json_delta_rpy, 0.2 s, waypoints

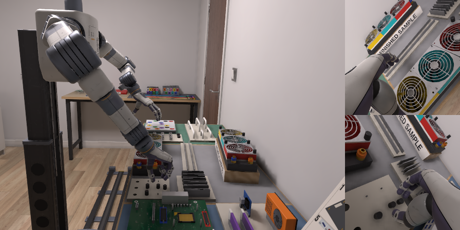R 420 -278 858, 0 1 -100, 87 50 1, 31, tips 15 24 125, 24 70 126, 6 70 126, -10 40 66, -21 39 60. L 340 150 973, 0 0 -100, -94 34 0, 96, tips 15 28 114, 21 -121 115, 4 -122 116, -13 -122 112, -28 -117 92. Base. Camera 419 -1158 1299, 5 97 -22, 100 -4 3

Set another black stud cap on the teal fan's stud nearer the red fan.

{"right": {"position": {"x": -1.1, "y": 1.0, "z": 0.0}, "grip": 0.33, "thumb": {"thumb_x": 0.1, "thumb_y": -0.1, "thumb_z": 0.0}, "index": {"index_x": 0.0, "index_y": 0.1, "index_z": 0.0}, "middle": {"middle_x": 0.7, "middle_y": 0.3, "middle_z": 0.0}, "ring": {"ring_x": -0.1, "ring_y": -0.1, "ring_z": -0.6}, "little": {"little_x": 0.6, "little_y": -0.3, "little_z": -0.7}}, "left": {"position": {"x": -0.2, "y": 0.2, "z": -0.1}, "thumb": {"thumb_x": -0.1, "thumb_y": 0.0, "thumb_z": 0.0}, "middle": {"middle_x": 0.0, "middle_y": -0.4, "middle_z": -0.4}, "ring": {"ring_x": 0.1, "ring_y": 0.6, "ring_z": -0.1}, "little": {"little_x": 0.0, "little_y": -1.6, "little_z": -0.7}}, "base": {"forward": 0.0, "left": 0.1, "turn_left": 0.0}}
